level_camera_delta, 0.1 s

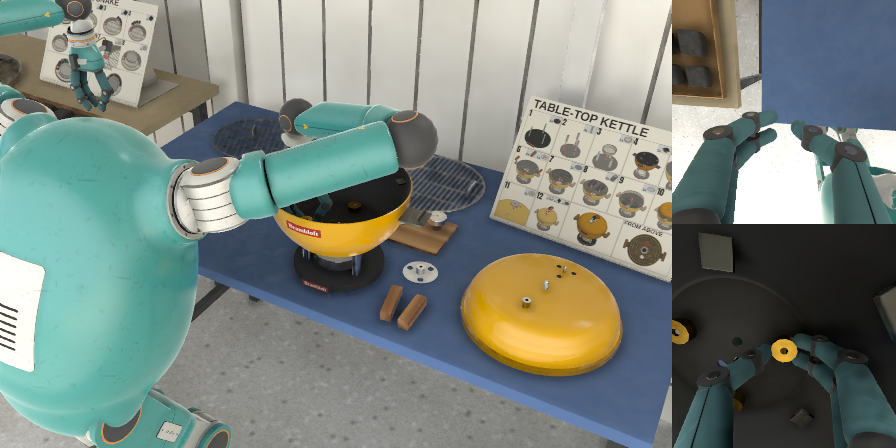R -68 865 1271, 4 100 -1, -95 4 30, 21, tips 0 -21 146, 12 18 147, -12 16 146. L -566 736 1561, 1 100 0, 87 -1 -49, 14, tips 0 16 145, 12 -15 146, -12 -15 146. Base. Camera 987, 0 57 82, 100 1 0

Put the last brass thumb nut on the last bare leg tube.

R500501500498443501505t500497500i500502500m500504500 L500500500500500500501t500500500i500500500m500500500 B500500500
